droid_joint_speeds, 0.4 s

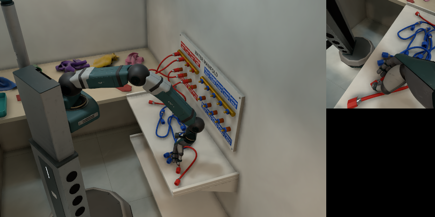R joints 58 69 69 62 -111, 305 -455 834, -51 -24 -83, 37 80 -47, 29, tips 15 25 124, 21 69 125, 5 69 125. Torso joints 718. Base. Camera -600 -1247 2046, 58 56 -59, 70 -72 0

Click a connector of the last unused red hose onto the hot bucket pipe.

[0.04, -0.34, 0.66, -1.05, 1.11, 0.69, 0.000, 0.000, 0.000, 0.000, 0.000, 0.000, -0.003, -0.001, 0.000, 0.000, 0.000, 0.000, 0.000]
